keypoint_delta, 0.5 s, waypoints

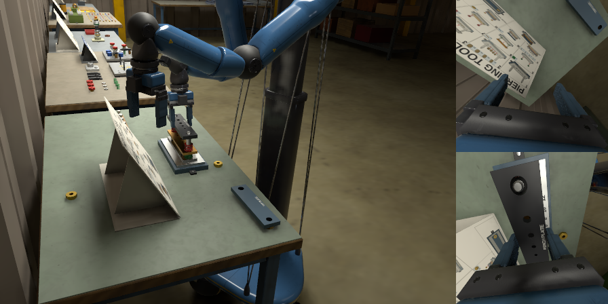R -152 550 1339, 6 98 -16, 92 0 39, 56. L -194 366 924, 0 100 0, 80 0 -61, 94. Base. Camera 691, 2 44 90, 100 -5 0

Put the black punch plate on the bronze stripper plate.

R501521500509501504491501496 L501500500 B500500500
